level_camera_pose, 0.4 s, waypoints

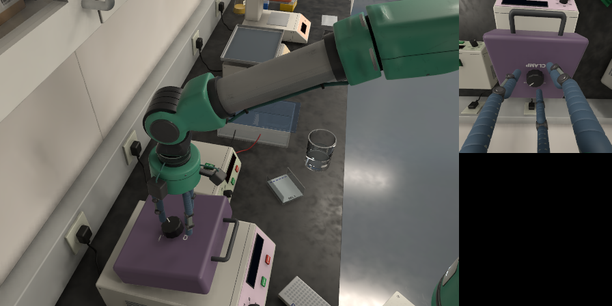R -111 718 511, -3 100 -1, 52 0 -85, 67. Camera 1019, 0 71 71, 100 0 0
R472680378497600499552500415067

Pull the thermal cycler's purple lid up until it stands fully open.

R487678375469595503543517412050
